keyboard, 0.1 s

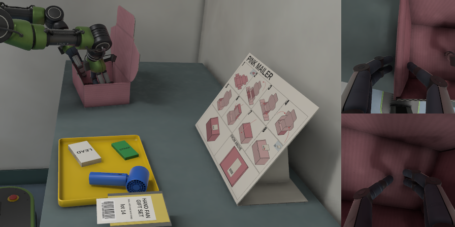R -214 563 1347, 20 98 7, 63 -7 -77, 20, tips 0 -19 145, 12 18 147, -12 18 146. L -316 537 1482, 41 90 13, 36 -3 -93, 29, tips 0 27 145, 12 -19 146, -12 -19 146. Base. Camera 584, 4 43 90, 100 -9 0

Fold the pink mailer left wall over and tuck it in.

R> x2 L> r1 w1 x18 thumb 0 -2 -1 index 0 1 -1 middle 0 1 -1
